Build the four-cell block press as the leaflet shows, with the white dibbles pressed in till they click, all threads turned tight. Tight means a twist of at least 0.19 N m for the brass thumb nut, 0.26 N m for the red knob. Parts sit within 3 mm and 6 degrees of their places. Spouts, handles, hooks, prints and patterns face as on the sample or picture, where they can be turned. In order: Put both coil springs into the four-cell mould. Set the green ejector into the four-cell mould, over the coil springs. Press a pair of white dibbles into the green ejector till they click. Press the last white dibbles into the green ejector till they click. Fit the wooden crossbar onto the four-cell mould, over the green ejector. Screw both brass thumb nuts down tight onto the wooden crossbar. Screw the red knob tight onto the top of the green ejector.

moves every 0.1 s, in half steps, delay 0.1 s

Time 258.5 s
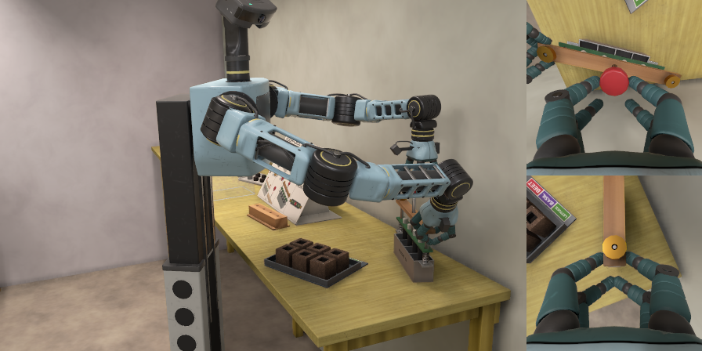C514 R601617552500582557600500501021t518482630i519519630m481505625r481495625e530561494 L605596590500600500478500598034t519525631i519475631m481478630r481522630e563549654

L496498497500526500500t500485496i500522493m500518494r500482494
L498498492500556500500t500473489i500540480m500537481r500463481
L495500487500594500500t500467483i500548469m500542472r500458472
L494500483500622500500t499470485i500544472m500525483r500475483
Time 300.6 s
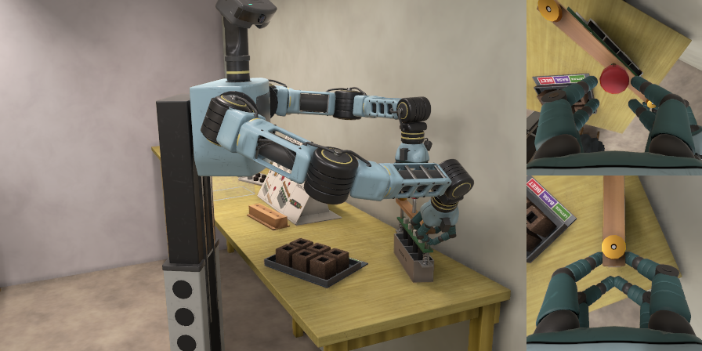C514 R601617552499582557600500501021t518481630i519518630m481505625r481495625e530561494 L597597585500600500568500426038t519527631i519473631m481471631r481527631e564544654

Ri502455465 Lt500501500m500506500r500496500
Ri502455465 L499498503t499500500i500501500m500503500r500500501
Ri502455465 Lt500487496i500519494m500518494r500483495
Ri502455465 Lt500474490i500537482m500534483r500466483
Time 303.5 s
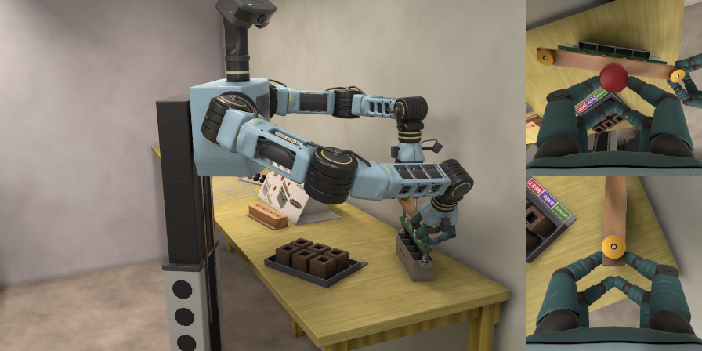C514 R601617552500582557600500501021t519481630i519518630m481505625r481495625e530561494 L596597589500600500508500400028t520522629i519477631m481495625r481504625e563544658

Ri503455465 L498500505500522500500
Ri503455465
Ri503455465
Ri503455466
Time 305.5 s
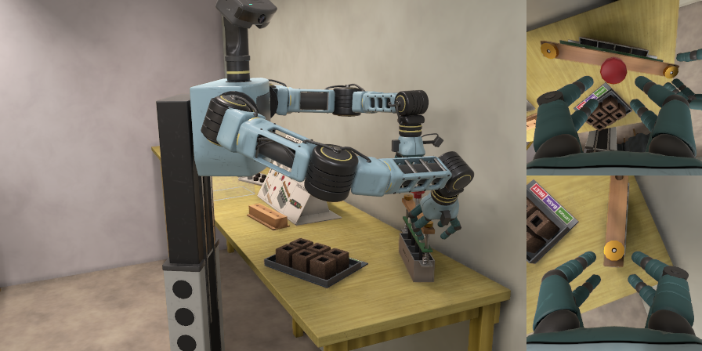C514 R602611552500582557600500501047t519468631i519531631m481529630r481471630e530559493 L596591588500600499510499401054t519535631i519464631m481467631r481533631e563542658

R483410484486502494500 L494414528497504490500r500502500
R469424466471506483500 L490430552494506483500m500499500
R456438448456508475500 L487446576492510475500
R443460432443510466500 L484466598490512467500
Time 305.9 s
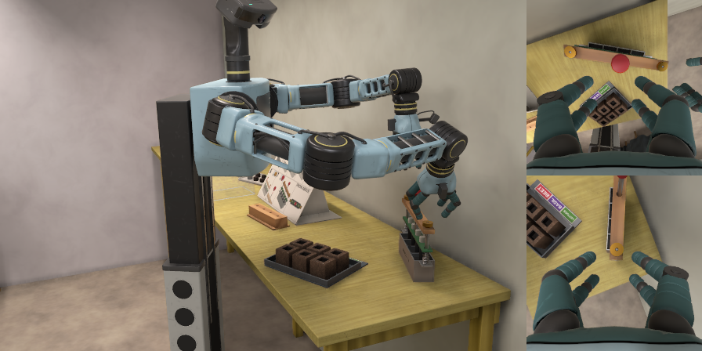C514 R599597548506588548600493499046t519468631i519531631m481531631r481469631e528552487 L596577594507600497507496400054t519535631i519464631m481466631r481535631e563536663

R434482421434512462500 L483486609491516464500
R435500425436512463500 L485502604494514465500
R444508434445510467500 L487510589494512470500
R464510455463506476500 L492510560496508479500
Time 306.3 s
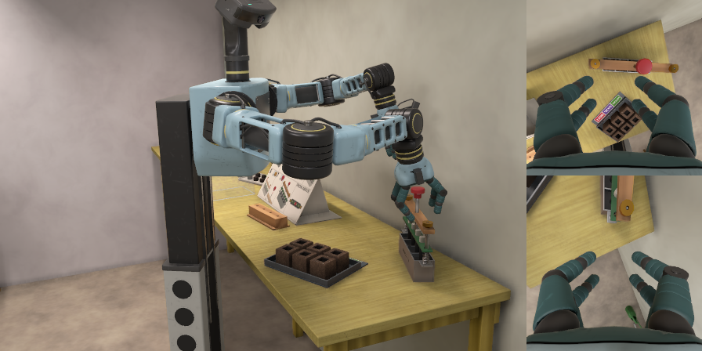C514 R589594534529595513596471499046t519468631i519531631m481531631r481469631e518544476 L594574611528596490498490400054t519535631i519464631m481465631r481535631e553537684

R482508473
L498502510
hold
R497500499498500501500 L497500499
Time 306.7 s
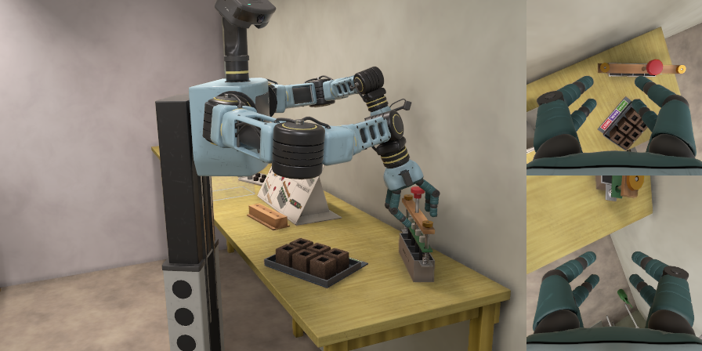C514 R586595530537593501593463501046t519468631i519531631m481531631r481469631e514543473 L594576617534593488494490401054t519535631i519464631m481465631r481535631e547538693

R496498502
hold
hold
hold
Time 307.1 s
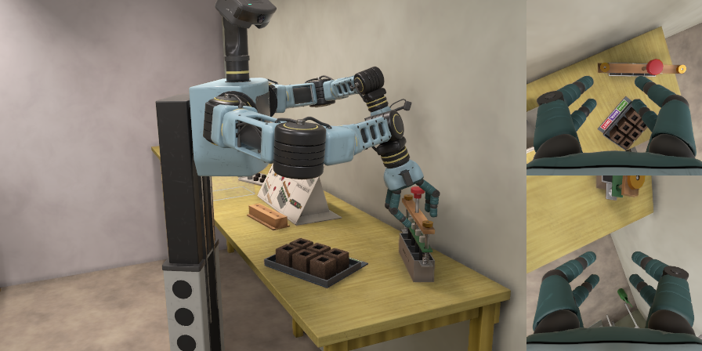C514 R586595530537593500593463501046t519468631i519531631m481531631r481469631e514543473 L593576617533594488494490401054t519535631i519464631m481465631r481535631e547538693

hold
hold
L497500499
hold
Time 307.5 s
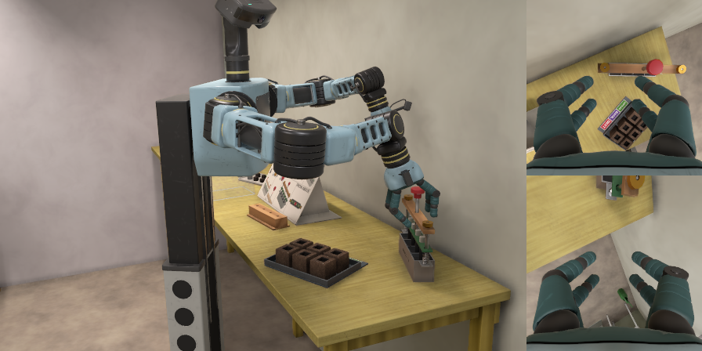C514 R586595530537593500593463501046t519468631i519531631m481531631r481469631e514543473 L594576617533594488494490401054t519535631i519464631m481465631r481535631e547538693

hold
hold
hold
hold
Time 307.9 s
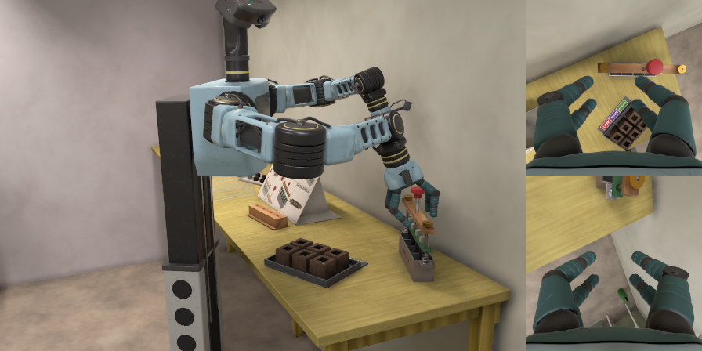C514 R586595530537593500593463501046t519468631i519531631m481531631r481469631e514543473 L593576617533594488494490401054t519535631i519464631m481465631r481535631e547538693

done
